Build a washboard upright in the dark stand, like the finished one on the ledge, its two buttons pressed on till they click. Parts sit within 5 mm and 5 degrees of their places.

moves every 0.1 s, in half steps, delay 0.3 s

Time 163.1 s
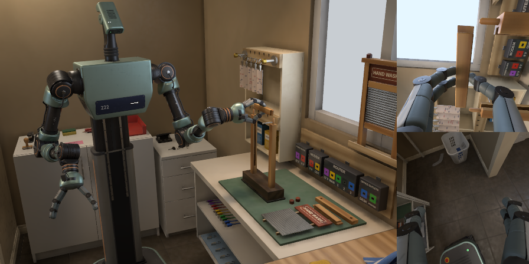C518 R378674560517579441401512488126t500420643i512579644m488579644e319643656 L564604648594496535503600502018t500517644i512482646m488482646e479644690

L498498503
hold
L499502502498500499500
L499508502t500476489i500520491
L499520502497500498500
L499530502493502495500
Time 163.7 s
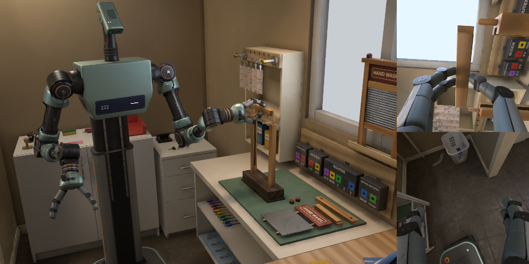C518 R378674560517579441401512488126t500420643i512579644m488579644e319643656 L564604647594496535504600501018t500517644i512482646m488482646e479644690

L499530502493502495500
L499524502
L499514504498500499500
L498508506
L497506508
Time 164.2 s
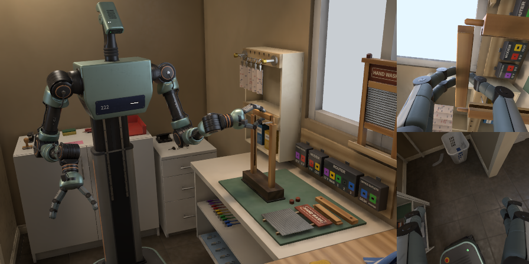C518 R378674560517579441401512488126t500420643i512579644m488579644e319643656 L564611647594495534506600497018t500517644i512483646m488482646e477646692

L495506507502500501500
L497508505506500502500
L499512502506500502500
L501514498
L501512498502500501500
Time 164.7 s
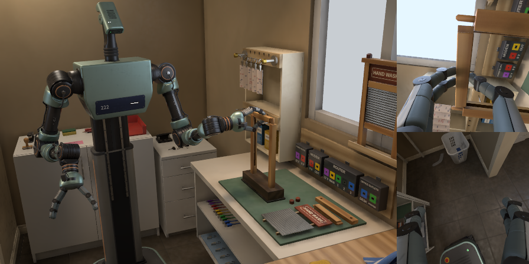C518 R378674560517579441401512488126t500420643i512579644m488579644e319643656 L564613648594495534506600499018t500517644i512483646m488482646e476646694

L500506497
hold
L499498502
hold
hold
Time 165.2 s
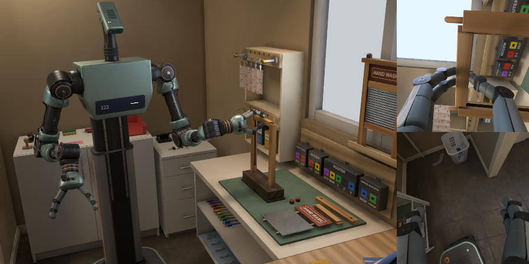C518 R378674560517579441401512488126t500420643i512579644m488579644e319643656 L564616647594495534505600501018t500517644i512483646m488482646e475646694

hold
hold
L499500504
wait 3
L499510502
L499526502499500502500
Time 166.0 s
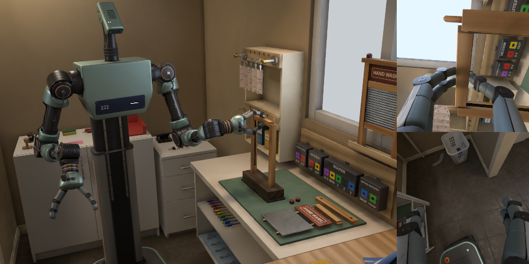C518 R378674560517579441401512488126t500420643i512579644m488579644e319643656 L564616648594495534505600501018t500517644i512483646m488482646e475646694

L499550502
L499572502498500503500
L499586502498500506500
L499592502498500506500
L499594502498500506500
L499596502497500505500
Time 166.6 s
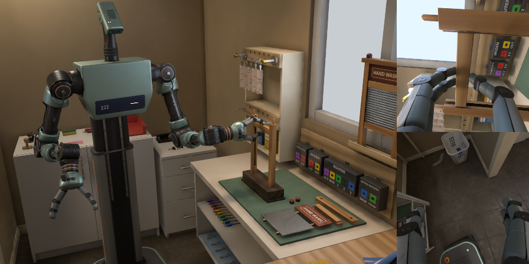C518 R378674560517579441401512488126t500420643i512579644m488579644e319643656 L564629648594497534503600500018t500517644i512483646m488482646e472647696

L499594502497500505500
L499594502498500506500
L499590502498500506500
L499584502498500506500
L499564502
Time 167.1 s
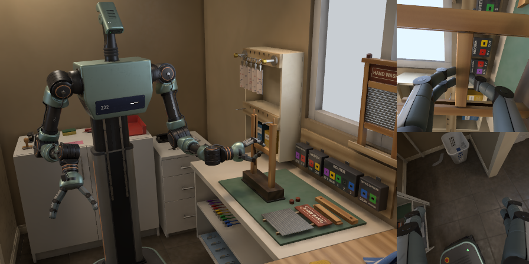C518 R378674560517579441401512488126t500420643i512579644m488579644e319643656 L564654648594502535499600498018t500517644i512483646m488482646e469648696

L499548502
L499530502
L499518502
hold
hold
